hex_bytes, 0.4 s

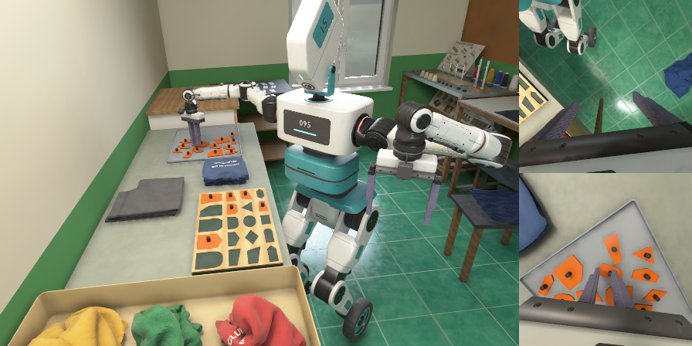R -371 686 1715, 1 100 -1, -82 1 58, 27. L 332 514 735, 0 100 0, 92 0 -40, 128. Base. Camera 1529, -2 46 89, 100 4 0

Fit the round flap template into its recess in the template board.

75A8AD8B9800800800CAF800800800800800800000800800800
